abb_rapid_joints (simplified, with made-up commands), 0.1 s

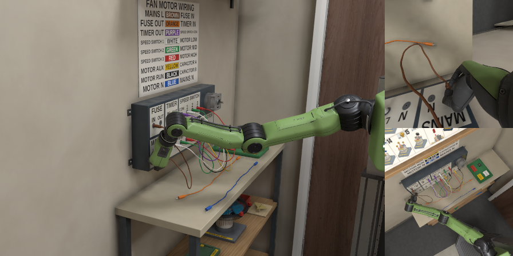R joints 50 54 47 -90 -88, 396 -758 156, -48 -81 -34, 45 10 -89, 1, tips 19 35 106, 19 56 108, 7 45 63, -10 43 56. Torso joints 667. Base. Camera 1461 177 647, -78 -57 -25, -59 81 2
MoveAbsJ [50.0,54.0,47.0,-90.3,-88.0], v10, fine, tool0;
g_MoveTo 0.9;
Set_thumb [19.4,34.6,106.3];
Set_index [18.6,56.4,107.9];
Set_middle [6.7,44.7,63.0];
Set_ring [-10.0,43.1,55.9];
Set_torso [666.8];
Set_base [0.0,0.0,0.0];

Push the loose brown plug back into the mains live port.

MoveAbsJ [49.9,54.0,46.9,-90.3,-88.0], v20, fine, tool0;
g_MoveTo 4.4;
Set_thumb [20.5,31.6,106.8];
Set_index [17.7,59.5,107.8];
Set_middle [6.7,44.8,63.0];
Set_ring [-10.0,41.8,55.9];
